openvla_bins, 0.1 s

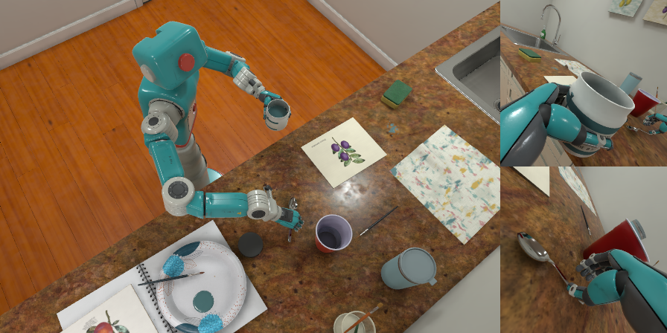R 122 161 1028, 17 46 87, 97 6 -23, 18, tips 10 17 82, 14 44 82, 3 45 82, -8 45 80, -18 46 72. L 84 -159 1089, 16 96 -25, -99 14 -7, 63, tips 9 8 81, 13 -69 82, 2 -67 84, -8 -68 81, -19 -69 67. Camera 1028, 0 -44 -90

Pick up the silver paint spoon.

128 129 131 128 128 128 71 128 128 128 128 128 128 128 128 128 128 128 128 128 128 128 128 128 128 128 128 128 206 128 128 128 128 128 128 128 128 128 128 128 128 128 128 128
